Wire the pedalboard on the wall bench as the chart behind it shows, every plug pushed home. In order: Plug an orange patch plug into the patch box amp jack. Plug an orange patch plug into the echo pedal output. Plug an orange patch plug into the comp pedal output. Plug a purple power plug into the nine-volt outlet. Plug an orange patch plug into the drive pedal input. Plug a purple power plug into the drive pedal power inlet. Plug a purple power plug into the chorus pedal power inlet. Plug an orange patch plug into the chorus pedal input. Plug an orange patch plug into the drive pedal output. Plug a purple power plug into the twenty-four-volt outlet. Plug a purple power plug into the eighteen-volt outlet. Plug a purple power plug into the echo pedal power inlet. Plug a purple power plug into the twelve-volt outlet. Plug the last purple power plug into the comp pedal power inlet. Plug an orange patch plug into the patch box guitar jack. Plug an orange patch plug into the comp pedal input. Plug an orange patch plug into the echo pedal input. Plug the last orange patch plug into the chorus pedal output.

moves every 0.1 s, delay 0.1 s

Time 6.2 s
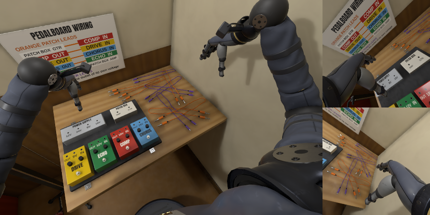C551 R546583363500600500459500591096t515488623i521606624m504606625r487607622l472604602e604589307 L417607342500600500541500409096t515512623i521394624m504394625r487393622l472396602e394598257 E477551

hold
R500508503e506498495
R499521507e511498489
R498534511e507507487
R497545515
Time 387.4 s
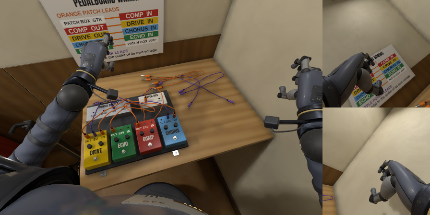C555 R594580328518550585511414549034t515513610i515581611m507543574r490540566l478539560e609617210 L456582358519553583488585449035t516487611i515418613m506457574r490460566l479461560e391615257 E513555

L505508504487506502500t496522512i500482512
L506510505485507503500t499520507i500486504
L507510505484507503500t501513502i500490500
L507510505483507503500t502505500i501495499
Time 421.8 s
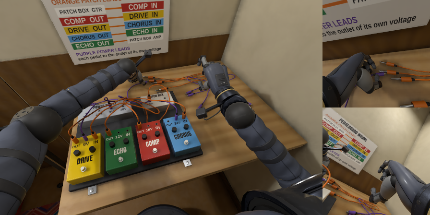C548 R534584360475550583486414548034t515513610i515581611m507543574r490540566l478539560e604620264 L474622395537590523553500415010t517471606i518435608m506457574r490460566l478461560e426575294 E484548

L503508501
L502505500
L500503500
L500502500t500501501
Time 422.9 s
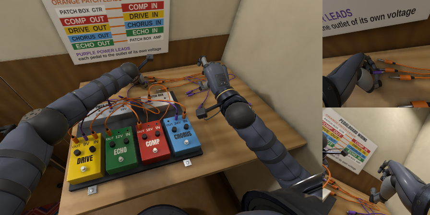C548 R534583360475550583486413548034t515513610i515581611m507543574r490540566l478539560e604620264 L475625396537590524553500415005t518468606i518440608m506457574r490460566l478461560e429577294 E484548

Li501505500
Li500505500
Lt500501500i500501500
Lt500499499i500502499m500500499r500500499l501500499
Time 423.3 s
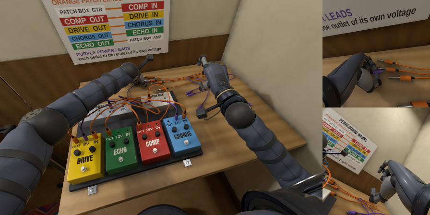C548 R534583360475550583486413548034t515513610i515581611m507543574r490540566l478539560e604620264 L475625396537590524553500415001t518466607i519444608m506457574r490460566l478461560e429577294 E484548

Lt500497498i501503498m500500497r500500497l501500497
hold
Lt500495498i501505498m500500497r500500497
Lm500500497r500500497l500500498
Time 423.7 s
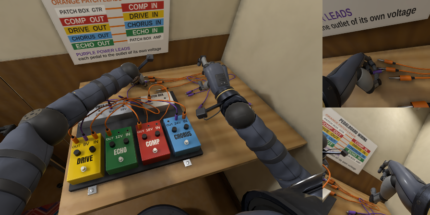C548 R534584360475550583486414548034t515513610i515581611m507543574r490540566l478539560e604620264 L475625396537590524553500415000t518466606i519444607m507457572r490460563l479461557e429577294 E484548

Lm500500497l500500498
Lm500500497r500500497l501499498
Lm500500497r500500497l501499498
L500500500t500492496i501507496m500500497l500499498
L499497499t501486492i502513492m500499498r500499499
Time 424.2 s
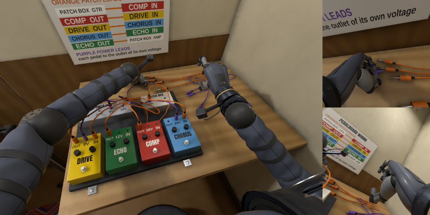C548 R534583360475550583486413548034t515513610i515581611m507543574r490540566l478539560e604620264 L475625396537590524553500415000t518465606i519444607m507457568r490460560l479460554e429577294 E484548

L498491499t501481489i503517489m500499498r499499499l500499499e495493501
L497481499t501486492i502513492m500499498r499499498l500499498e494487503
L497474498t500491495i501509495m500500497
L496469498m500499498r500499498
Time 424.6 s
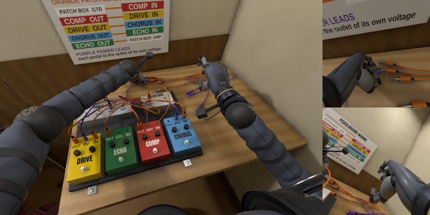C548 R534583360475550583486414548034t515513610i515581611m507543574r490540566l478539560e604620264 L475621396537590524553500415000t518465606i519445608m507456565r490459558l479459552e427574294 E484548

L495473499
L497485500t501492496r500498499
hold
hold
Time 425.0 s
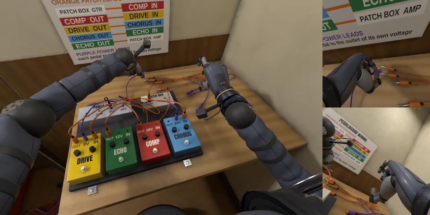C548 R534583360475550583486413548034t515513610i515581611m507543574r490540566l478539560e604620264 L473611395537590524553500415000t518465606i519445608m507455563r490458556l478458551e425570294 E484548

L498497499500504502500
L495494497500509504500
L492491496500513506500
L491490495500515508500
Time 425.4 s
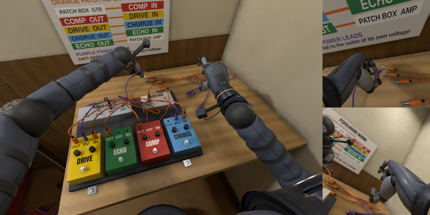C548 R534584360475550583486414548034t515513610i515581611m507543574r490540566l478539560e604620264 L472609395536591521548502412000t519465606i519445608m507455563r490457556l478458551e423569294 E484548

L490488494500516508500
L490488494501516508500
L490488495501516508500
L491489495500517508500
